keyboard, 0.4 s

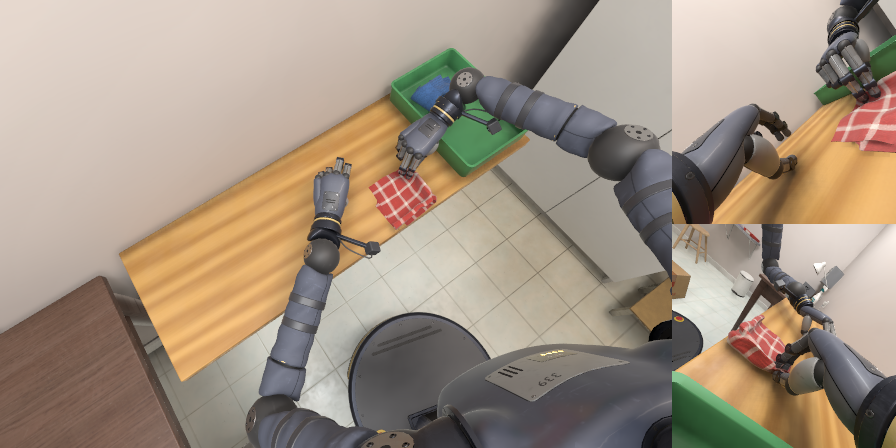R 168 729 403, -26 93 -25, -67 -36 -65, 0, tips 17 36 124, 25 51 125, 9 52 126, -10 43 56, -22 42 50. L 10 721 382, 10 68 72, -9 73 -68, 30, tips 15 -24 124, 23 -69 125, 7 -70 125, -10 -40 66, -21 -39 60. Base. Camera 751, -1 94 34, 100 1 0

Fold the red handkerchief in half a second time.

R> d1 f1 q1 x1 L> x1
